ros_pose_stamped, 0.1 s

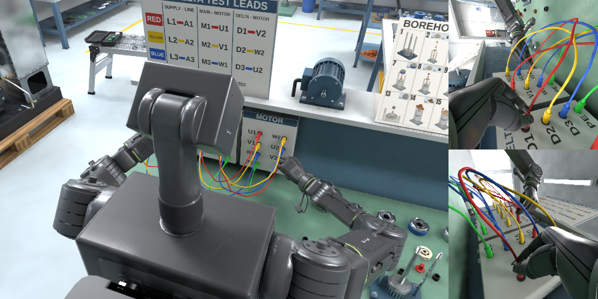R 662 -64 117, 71 52 -47, -1 68 73, 0, tips 13 31 105, 14 47 106, 5 36 62, -8 34 55, -18 33 50. L 662 132 208, 72 0 -69, -1 100 0, 0, tips 13 -30 105, 14 -47 106, 5 -37 62, -8 -34 55, -18 -33 50. Base. Camera -267 -171 889, 75 25 -61, 33 -94 2
right_pose: {position: {x: 0.6625, y: -0.0641, z: 0.1173}, orientation: {x: 0.152, y: 0.845, z: 0.369, w: 0.356}}
right_gripper: {position: 0.0000}
right_thumb: {thumb_x: 0.0127, thumb_y: 0.0309, thumb_z: 0.1053}
right_index: {index_x: 0.0138, index_y: 0.0470, index_z: 0.1064}
right_middle: {middle_x: 0.0053, middle_y: 0.0361, middle_z: 0.0620}
right_ring: {ring_x: -0.0081, ring_y: 0.0342, ring_z: 0.0552}
right_little: {little_x: -0.0178, little_y: 0.0329, little_z: 0.0499}
left_pose: {position: {x: 0.6617, y: 0.1322, z: 0.2078}, orientation: {x: -0.003, y: 0.920, z: 0.001, w: 0.391}}
left_gripper: {position: 0.0000}
left_thumb: {thumb_x: 0.0128, thumb_y: -0.0300, thumb_z: 0.1048}
left_index: {index_x: 0.0137, index_y: -0.0472, index_z: 0.1062}
left_middle: {middle_x: 0.0048, middle_y: -0.0365, middle_z: 0.0621}
left_ring: {ring_x: -0.0081, ring_y: -0.0336, ring_z: 0.0553}
left_little: {little_x: -0.0182, little_y: -0.0331, little_z: 0.0500}
base: {forward: 0.0000, left: 0.0000, turn_left: 0.000}

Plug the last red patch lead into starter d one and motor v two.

right_pose: {position: {x: 0.6639, y: -0.0642, z: 0.1172}, orientation: {x: 0.152, y: 0.845, z: 0.369, w: 0.356}}
right_thumb: {thumb_x: 0.0132, thumb_y: 0.0433, thumb_z: 0.1012}
right_index: {index_x: 0.0152, index_y: 0.0345, index_z: 0.1018}
right_middle: {middle_x: 0.0053, middle_y: 0.0361, middle_z: 0.0600}
right_ring: {ring_x: -0.0081, ring_y: 0.0342, ring_z: 0.0532}
right_little: {little_x: -0.0178, little_y: 0.0329, little_z: 0.0483}
left_pose: {position: {x: 0.6632, y: 0.1322, z: 0.2076}, orientation: {x: -0.003, y: 0.920, z: 0.001, w: 0.391}}
left_thumb: {thumb_x: 0.0138, thumb_y: -0.0406, thumb_z: 0.1013}
left_index: {index_x: 0.0147, index_y: -0.0387, index_z: 0.1026}
left_middle: {middle_x: 0.0053, middle_y: -0.0365, middle_z: 0.0596}
left_ring: {ring_x: -0.0081, ring_y: -0.0336, ring_z: 0.0533}
left_little: {little_x: -0.0172, little_y: -0.0331, little_z: 0.0480}
